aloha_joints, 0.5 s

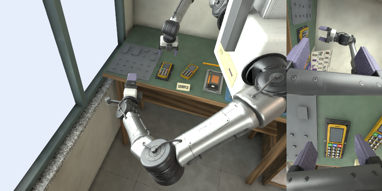R joints 29 88 -70 139 51 -75 -26, 243 -409 976, -1 -18 -98, -100 8 0, 78. L joints 67 25 -105 93 20 31 132, 445 -81 1045, -12 -99 0, 0 0 100, 94. Torso joints 468. Base. Camera 433 661 1787, -3 -67 -74, -100 4 1
[1.174, 0.444, -1.836, 1.616, 0.341, 0.547, 2.309, 1.00, 0.515, 1.543, -1.228, 2.423, 0.891, -1.311, -0.451, 0.83, 0.468, 0.000, 0.000, 0.000]

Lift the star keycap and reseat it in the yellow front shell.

[1.174, 0.444, -1.836, 1.616, 0.341, 0.547, 2.309, 1.00, 0.538, 1.468, -1.207, 2.432, 0.869, -1.248, -1.364, 0.22, 0.468, 0.000, 0.000, 0.000]
